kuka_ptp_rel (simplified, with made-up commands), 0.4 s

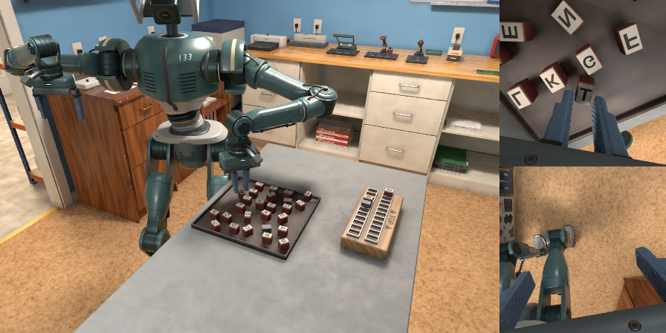R joints 110 85 -84 138 -69 106 -124, 271 -310 1076, 0 0 -100, 0 -100 0, 110. L joints 62 63 -71 122 -104 91 83, 372 262 899, -1 1 -100, 45 -89 -1, 21. Torso joints 402. Base. Camera 1263 375 1488, -86 -8 -50, -9 100 -1

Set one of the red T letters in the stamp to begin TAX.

L: PTP_REL {A1 -0.74, A2 -0.07, A3 -0.40, A4 -0.34, A5 -0.84, A6 -0.81, A7 -0.18}
